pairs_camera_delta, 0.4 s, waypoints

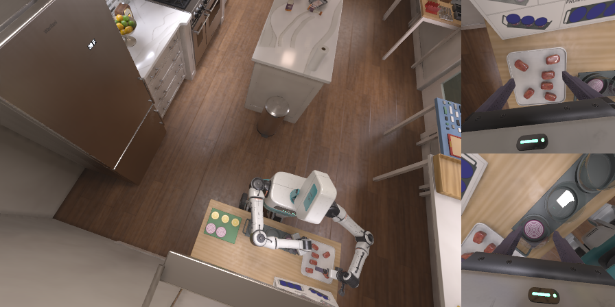R 432 646 1411, -8 38 92, -30 -89 34, 82. L 657 809 1341, -8 37 92, -96 -27 2, 128. Base. Camera 1704, 8 -38 -92

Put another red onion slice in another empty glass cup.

R: position x=-147 y=-26 z=-8 rotation rx=+0.0 ry=+0.8 rz=+1.8 grip=+11 | L: position x=+0 y=+0 z=+0 rotation rx=+0.0 ry=+0.1 rz=+0.0 | base forward=+0 left=+0 turn_left=+0.0
